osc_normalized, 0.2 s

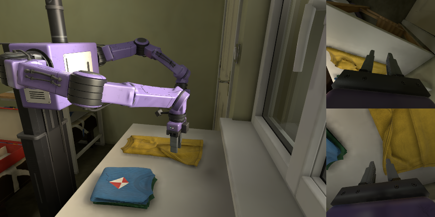R 565 -71 835, 0 0 -100, 23 97 0, 32. L 542 259 874, 0 -21 -98, 98 22 -4, 36. Base. Camera 650 -794 1258, -18 93 -33, 98 19 1

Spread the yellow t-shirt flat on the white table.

[0.000, 0.000, 0.000, 0.000, 0.000, 0.000, 0.33, 0.000, 0.000, 0.000, 0.000, 0.000, 0.000, 0.23, 0.110, 0.000, -0.002]
